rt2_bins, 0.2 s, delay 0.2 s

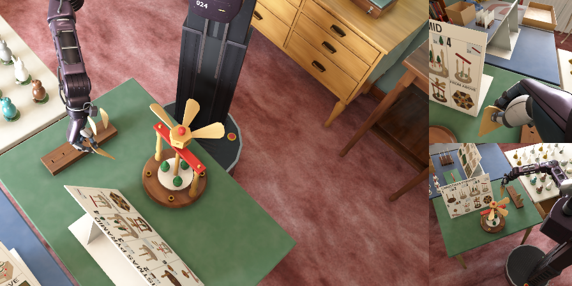R 577 -202 211, -4 57 -82, 75 -52 -40, 0, tips 13 33 105, 21 44 106, 6 45 106, -8 34 50, -17 33 46. Base. Camera 1077 161 1284, -51 -2 -86, -28 95 14

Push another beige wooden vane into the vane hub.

0 127 145 145 156 138 130 255 128 128 128 128 128 128 128 128 128 128 128 128 128 128 128 128 128 128
